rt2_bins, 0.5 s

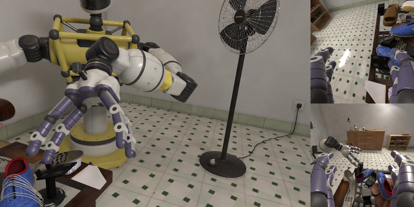R 859 -457 383, 52 84 -12, 85 -53 1, 202, tips 29 -117 235, 29 116 235, -29 116 235, -29 -116 235. L 1040 -95 168, 76 -22 -61, -45 -86 -24, 202, tips 29 117 235, 29 -117 235, -29 -117 235, -29 117 235. Camera 1561 -92 457, -90 31 -30, 31 95 7

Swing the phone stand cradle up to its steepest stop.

0 128 128 128 128 128 128 0 128 128 128 128 128 128 128 128 128 128 128 128 127 126 118 128 128 128 0 128 128 128 128 128 128 128 128 128 128 128 128
